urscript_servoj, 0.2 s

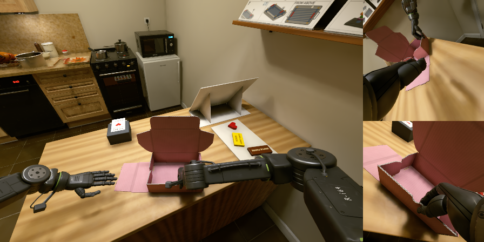R joints 68 31 -100 114 34 -71 95, 437 -22 902, -15 13 -98, 99 6 -14, 0, tips 13 35 105, 17 46 105, 4 45 105, -11 43 103, -24 43 91. L joints 55 75 -85 92 134 -43 -89, 437 322 895, 7 -14 -99, -29 94 -15, 38, tips 45 -74 62, 22 -120 81, 4 -129 86, -15 -122 81, -33 -105 70. Torso joints 803. Base. Head -4 39. Camera 139 -4 1484, 77 -5 -63, -7 -100 0
servoj([1.1873, 0.5490, -1.7402, 1.9978, 0.5934, -1.2458, 1.6515]) # right
rq_move(255) # right
set_thumb([0.013, 0.035, 0.105]) # right
set_index([0.017, 0.046, 0.105]) # right
set_middle([0.004, 0.045, 0.105]) # right
set_ring([-0.011, 0.043, 0.103]) # right
set_little([-0.024, 0.043, 0.091]) # right
servoj([0.9517, 1.3090, -1.4857, 1.6126, 2.3301, -0.7529, -1.5563]) # left
rq_move(134) # left
set_thumb([0.045, -0.074, 0.062]) # left
set_index([0.022, -0.120, 0.081]) # left
set_middle([0.004, -0.129, 0.086]) # left
set_ring([-0.015, -0.122, 0.081]) # left
set_little([-0.033, -0.105, 0.070]) # left
set_torso([0.803])
set_base([0.000, 0.000, 0.0000])
set_head([-0.0668, 0.6805])

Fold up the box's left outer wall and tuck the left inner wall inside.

servoj([1.2215, 0.5477, -1.7067, 1.9599, 0.7419, -1.2310, 1.5807]) # right
set_thumb([0.016, 0.059, 0.094]) # right
set_index([0.017, 0.035, 0.101]) # right
set_middle([0.004, 0.040, 0.103]) # right
set_ring([-0.010, 0.037, 0.100]) # right
set_little([-0.023, 0.043, 0.091]) # right
servoj([0.8852, 1.2739, -1.4556, 1.4502, 2.4242, -0.8227, -1.7181]) # left
set_thumb([0.045, -0.074, 0.061]) # left
set_middle([0.004, -0.128, 0.086]) # left
set_ring([-0.014, -0.122, 0.082]) # left
set_little([-0.032, -0.105, 0.069]) # left
